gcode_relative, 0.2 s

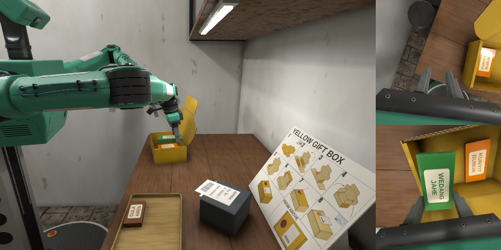R 626 -67 932, 18 0 -98, 1 100 0, 57. L 565 218 970, 26 0 -96, -1 -100 0, 30. Base. Camera 454 -936 1277, 24 92 -31, 97 -25 0

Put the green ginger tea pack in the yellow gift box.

T1 G91 G1 X-1.2 Y20.8 Z-0.9 A-0.6 B-0.2 C0.6 S47.2
T2 G91 G1 X-0.3 Y0.0 Z0.2
